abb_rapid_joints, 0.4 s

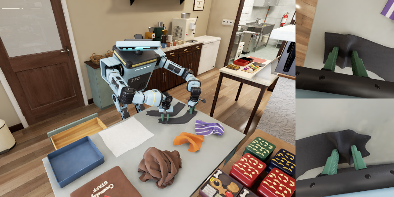R joints 106 17 -102 90 82 -76 113, 483 -39 814, 0 1 -100, -62 -78 0, 31. L joints 88 34 -72 82 68 -89 55, 561 219 814, 0 0 -100, 19 -98 0, 31. Torso joints 424. Base. Camera 1190 -839 1649, -65 56 -51, 65 76 0
T_ROB_R: MoveAbsJ [105.8,16.7,-101.6,90.0,81.6,-75.6,113.5], vmax, fine, tool0;
T_ROB_R: g_MoveTo 30.8;
T_ROB_L: MoveAbsJ [88.2,34.1,-71.9,82.1,68.2,-89.3,55.4], vmax, fine, tool0;
T_ROB_L: g_MoveTo 30.9;
Set_torso [424.3];
Set_base [0.0,0.0,0.0];

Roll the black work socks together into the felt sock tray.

T_ROB_R: MoveAbsJ [105.7,16.5,-101.8,89.6,81.5,-75.6,113.3], vmax, fine, tool0;
T_ROB_R: g_MoveTo 22.8;
T_ROB_L: MoveAbsJ [88.0,34.0,-71.9,81.7,68.3,-89.3,55.6], vmax, fine, tool0;
T_ROB_L: g_MoveTo 22.9;
Set_base [-0.1,-0.1,0.0];
